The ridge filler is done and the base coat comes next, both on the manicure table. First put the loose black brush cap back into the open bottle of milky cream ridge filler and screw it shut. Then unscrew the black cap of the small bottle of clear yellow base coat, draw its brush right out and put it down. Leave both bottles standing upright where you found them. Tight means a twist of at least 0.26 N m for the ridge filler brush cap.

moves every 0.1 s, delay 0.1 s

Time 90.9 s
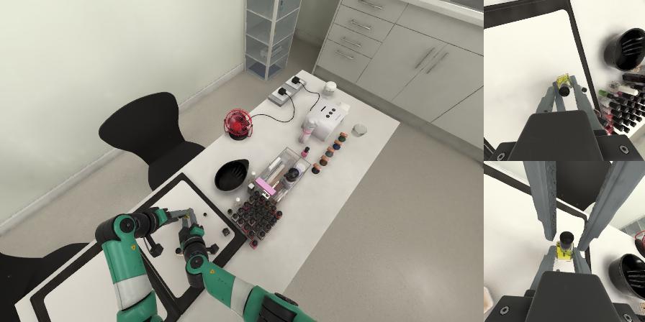C562 R446681284462559571562459567029e519617218 L444671280528591530579460547034e450622207

L500500500500500500466
L500500500
hold
hold
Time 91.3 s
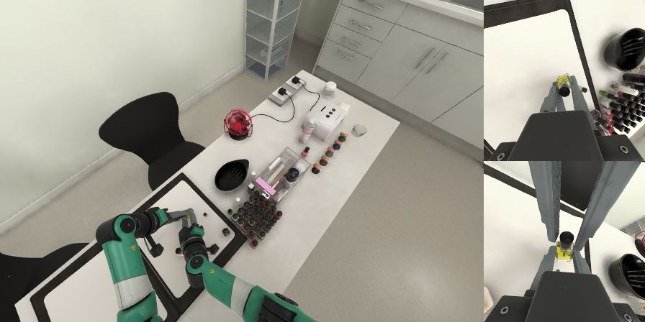C562 R446681284462559571562459567029e519617218 L444672280528591530579460547019e450622207

R500500500
hold
L500500500498496499500
L500500500493479493500
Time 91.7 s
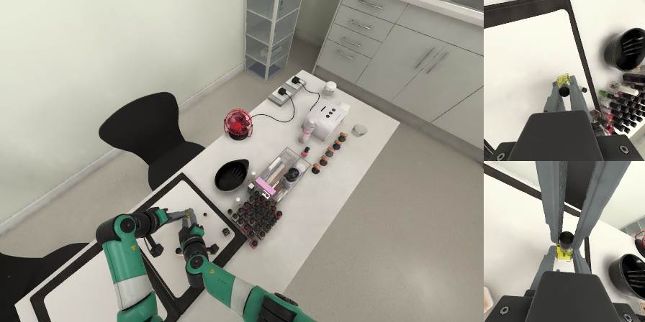C562 R446682284462559571562459567029e519617218 L444672280528591530579460547017e450622207

L500500500487458486500
L500500500482441481500
L500499500480434478500
R500500500500501501500 L500499500479432478500
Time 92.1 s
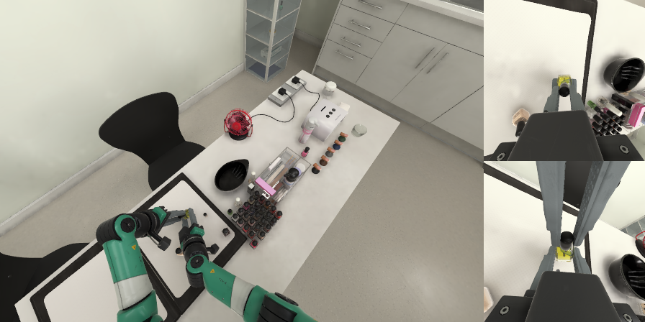C562 R446682284462559571562459567029e519617218 L444672280528591530545460580017e450622207

L500499500479431477500
L500500500479431478500
L500500500480431477500
L500500500480431478500
